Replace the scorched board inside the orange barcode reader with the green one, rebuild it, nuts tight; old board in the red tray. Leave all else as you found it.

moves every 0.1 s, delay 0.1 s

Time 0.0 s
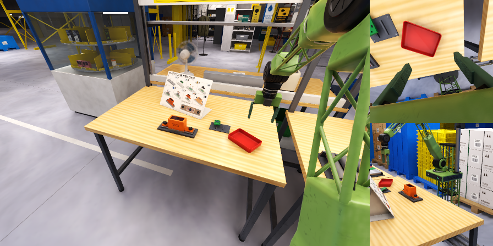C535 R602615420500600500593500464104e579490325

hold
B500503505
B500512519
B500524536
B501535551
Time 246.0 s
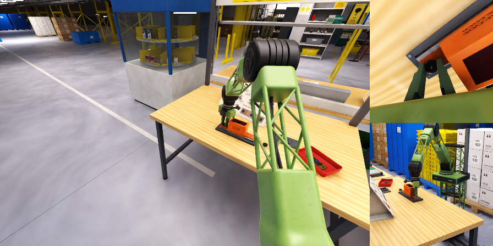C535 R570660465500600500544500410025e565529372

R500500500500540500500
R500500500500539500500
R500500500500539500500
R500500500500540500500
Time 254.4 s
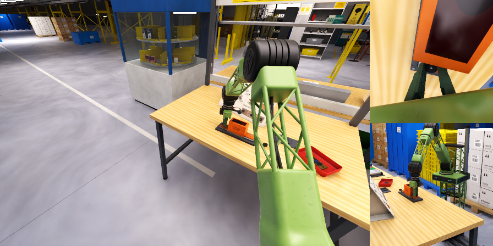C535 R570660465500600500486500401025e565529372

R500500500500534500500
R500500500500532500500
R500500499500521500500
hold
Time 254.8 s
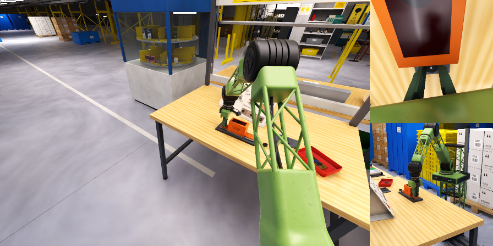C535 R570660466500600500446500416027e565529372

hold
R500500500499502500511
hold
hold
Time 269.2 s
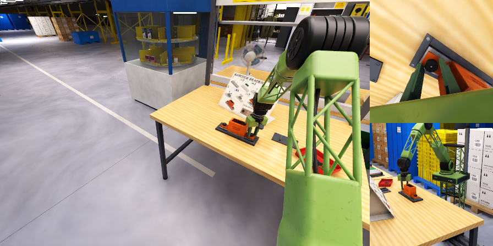C535 R607659436500600500403500478035e587515356

R500500500500461500500
R500500500500461500500
R500500500500460500500
R500500500500460500500
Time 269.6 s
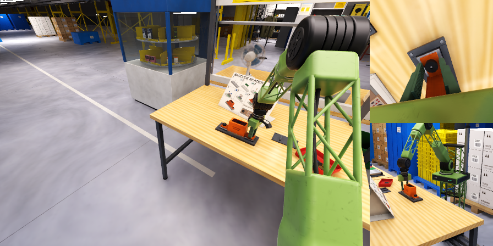C535 R607659436500600500432500427035e587515356

R500500500500461500500
R500500500500461500500
R500500500500461500500
R500500500500461500500
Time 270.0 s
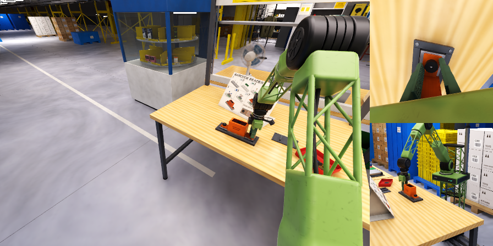C535 R607659436500600500486500401035e587515356

R500500500500460500500
R500500500500460500500
R500500500500461500500
R500500500499461500500
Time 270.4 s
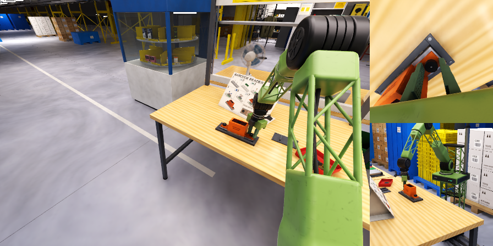C535 R607659436500600500545500411035e587515356

R500500500500460500500
R500500500500460500500
R500500500500461500500
R500500500500461500500
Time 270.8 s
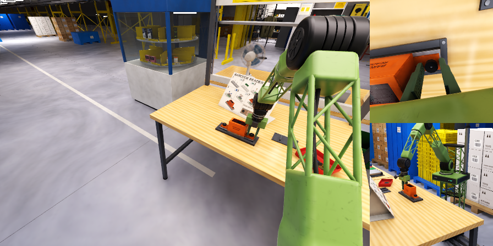C535 R607659436500600500588500452035e587515356

R500500500500461500500
R500500500500461500500
R500500500500460500500
R500500500500460500500
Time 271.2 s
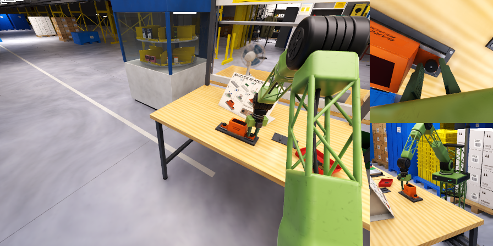C535 R607659436500600500599500510035e587515356

R500500500500461500500
R500500500500461500500
R500500500500461500500
R500500500500461500500
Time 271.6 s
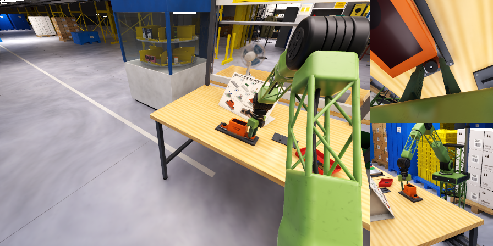C535 R607659436500600500576500565035e587515356

R500500500500460500500
R500500500500460500500
R500500500500461500500
R500500500500461500500
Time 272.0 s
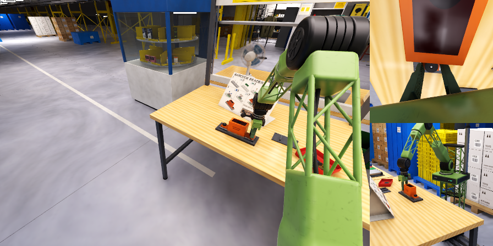C535 R607659436500600500525500597035e587515356

R500500500500461500500
R500500500500461500500
R500500500500460500500
R500500500500460500500
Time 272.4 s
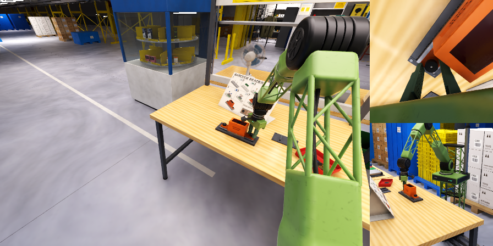C535 R607659436500600500466500594035e587515356

R500500500500467500465
R500500500500483500500
hold
hold
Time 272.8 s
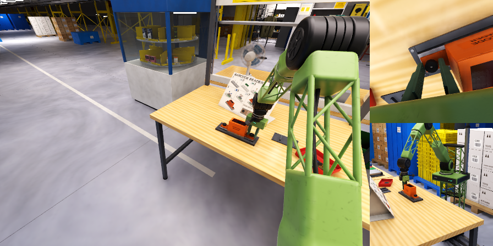C535 R607659436500600500428500569028e587515356

hold
hold
R500500500500506500500
R500500500500521500500
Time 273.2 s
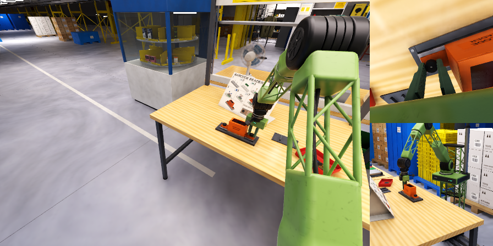C535 R607659436500600500428500569025e587515356

R500500500500534500500
R500500500500539500500
R500500500500540500500
R500500500500540500500
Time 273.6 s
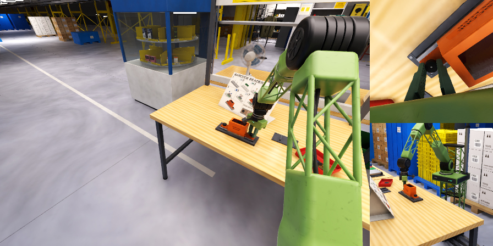C535 R607659436500600500465500593025e587515356

R500500500500539500500
R500500500500539500500
R500500500500539500500
R500500500500540500500
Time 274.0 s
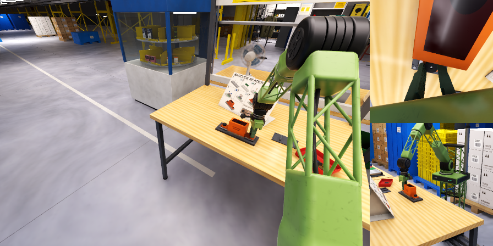C535 R607659436500600500524500597025e587515356

R500500500500540500500
R500500500500539500500
R500500500500539500500
R500500500500540500500
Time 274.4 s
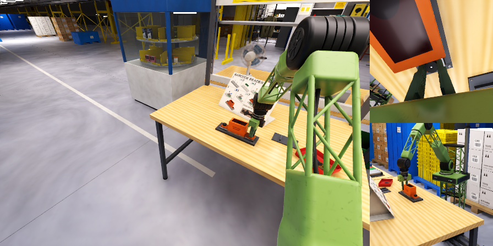C535 R607659436500600500575500566025e587515356

R500500500500540500500
R500500500500539500500
R500500500500539500500
R500500500500540500500
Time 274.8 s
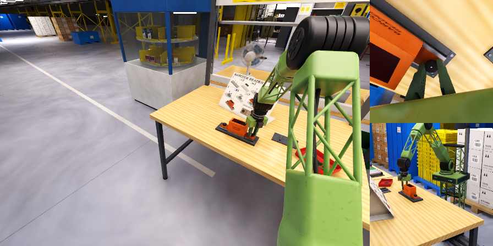C535 R607659436500600500599500512025e587515356

R500500500500540500500
R500500500500539500500
R500500500500539500500
R500500500500539500500
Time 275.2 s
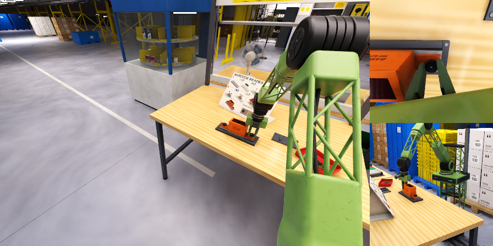C535 R607659436500600500588500453025e587515356

R500500500500540500500
R500500500500540500500
R500500500500539500500
R500500500499539500500
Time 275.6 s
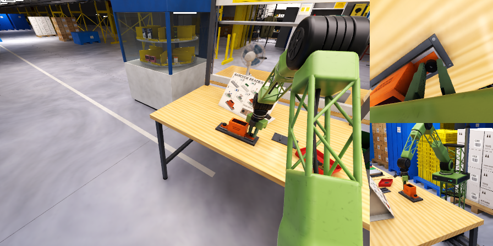C535 R607659436500600500546500411025e587515356

R500500500499540500500
R500500500500540500500
R500500500500539500500
R500500500500539500500
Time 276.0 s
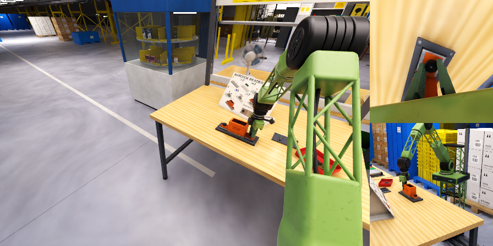C535 R607659436500600500487500401025e587515356

R500500500500540500500
R500500500500540500500
R500500500500539500500
R500500500500539500500
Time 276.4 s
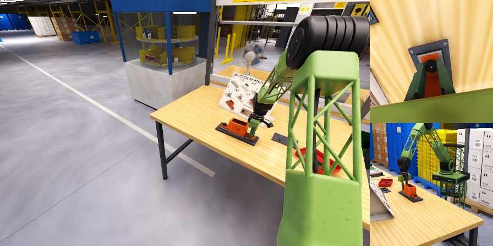C535 R607660436500600500433500426025e587515356

R500500500500540500500
R500500500500539500500
R500500500500537500500
R500500500500524500500
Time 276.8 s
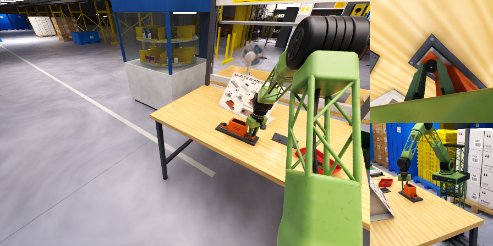C535 R607660436500600500403500476025e587515356

R500500500500509500500
hold
hold
R500500500500500500510
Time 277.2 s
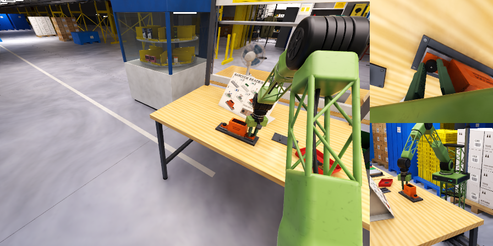C535 R607660436500600500400500498025e587515356

hold
hold
hold
R500500500500492500500
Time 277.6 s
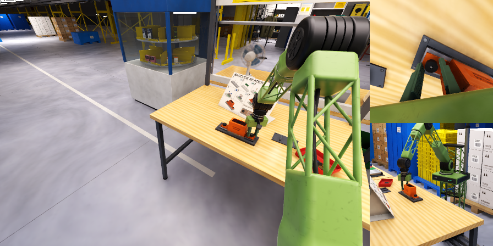C535 R607660436500600500400500498035e587515356

R500500500500477500500
R500500500500465500500
R500500500500461500500
R500500500500461500500
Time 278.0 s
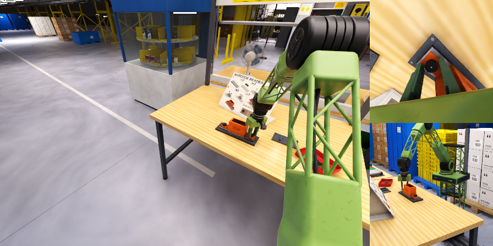C535 R607660436500600500408500461035e587515356

R500500500500461500500
R500500500500460500500
R500500500500460500500
R500500500500461500500
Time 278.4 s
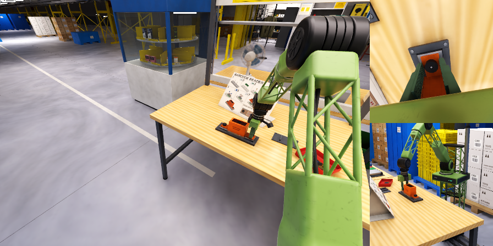C535 R607660436500600500447500415035e587515356

R500500500499461500500
R500500500499461500500
R499500500500461500500
R500500500500460500500
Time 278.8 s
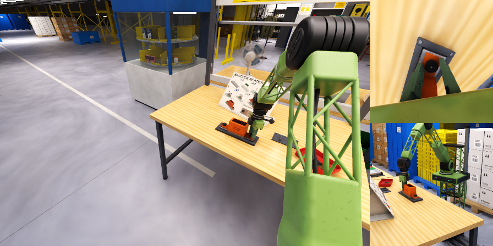C535 R607660436500600500504500400035e587516356

R500500500500460500500
R500501500500461500500
R500499500500461500500
R500500500500460500500
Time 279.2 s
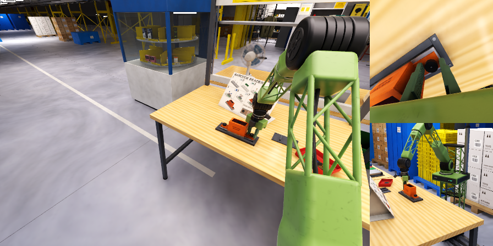C535 R607660436500600500560500420035e587515356

R500500500500460500500
R500500500500461500500
R500500500500461500500
R500500500500461500500
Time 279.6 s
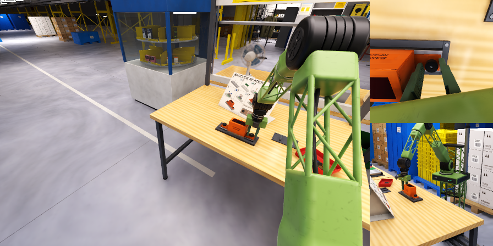C535 R607660436500600500595500469035e587515356

R500500500500461500500
R500500500499461500500
R500500500499460500500
R500500500500460500500
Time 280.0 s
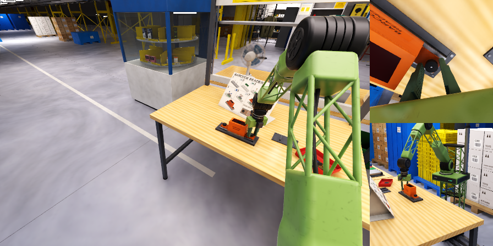C535 R607660436500600500596500528035e587515356

R500500500500461500500
R500500500500461500500
R500500500500460500500
R500500500500460500500
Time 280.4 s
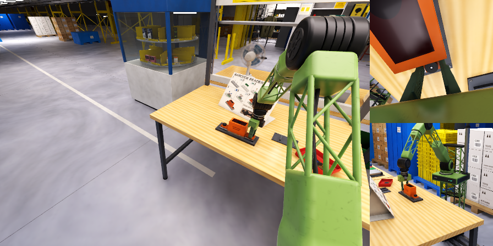C535 R607660436500600500563500578035e587515356

R500500500500461500500
R500500500500461500500
R500500500500461500500
R500500500500461500500
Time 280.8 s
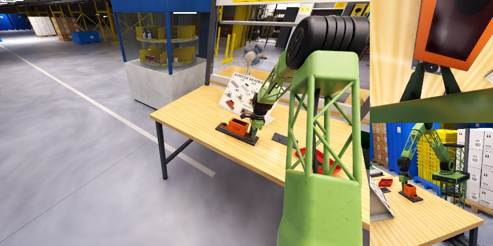C535 R607659436500600500507500600035e587515356

R500500500500460500500
R500500500500460500500
R500501500500461500500
R500500500500464500465
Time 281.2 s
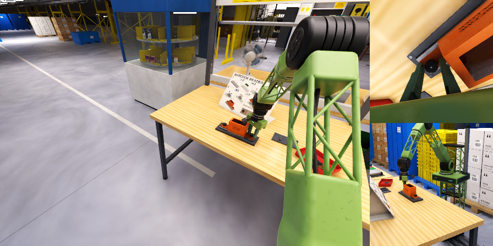C535 R607660436500600500449500586035e587515356

R500499500500478500500
hold
R500500500500499500500
hold
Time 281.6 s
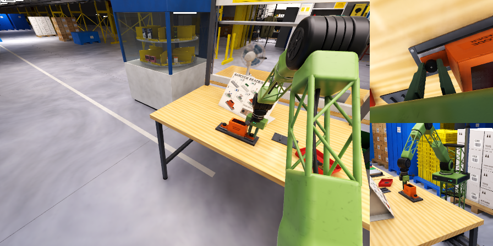C535 R607660436500600500428500569025e587515356

hold
R500500500500503500500
R500500500500517500500
R500500500500531500500
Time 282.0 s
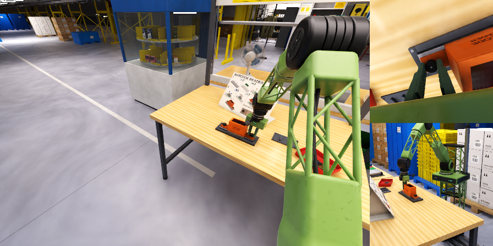C535 R607660436500600500432500573025e587515356

R500500500500538500500
R500500500500539500500
R500500500500539500500
R500500500500540500500
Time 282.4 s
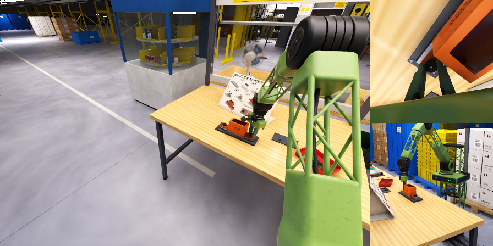C535 R607660436500600500482500598025e587515356

R500500500500540500500
R500500500500539500500
R500500500500539500500
R500500500500540500500
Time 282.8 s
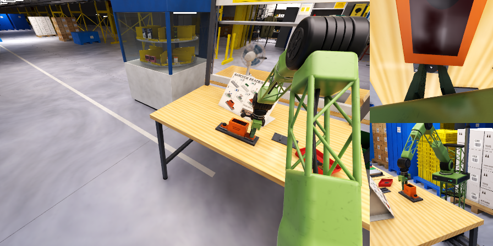C535 R607660436500600500541500591025e587515356

R500500500500540500500
R500500500500539500500
R500500500500539500500
R500500500500540500500
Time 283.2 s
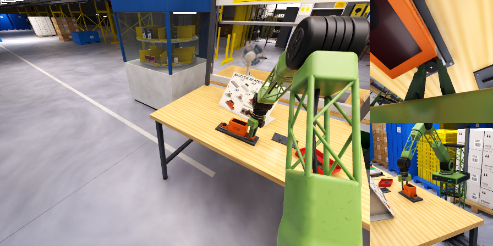C535 R607660436500600500586500552025e587516356

R500500500500540500500
R500500500500539500500
R500500500500539500500
R500500500500540500500
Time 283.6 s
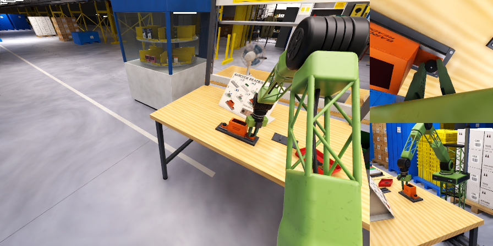C535 R607660436500600500600500494025e587516356

R500500500500540500500
R500500500500539500500
R500500500500539500500
R500500500500540500500
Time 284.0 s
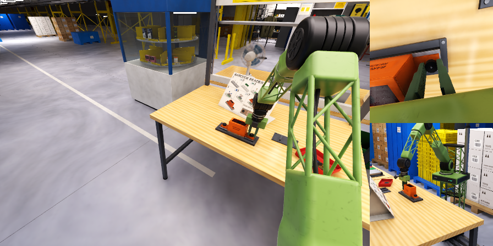C535 R607660436500600500579500438025e587516356

R500500500500540500500
R500500500500539500500
R500500500500539500500
R500500500500540500500
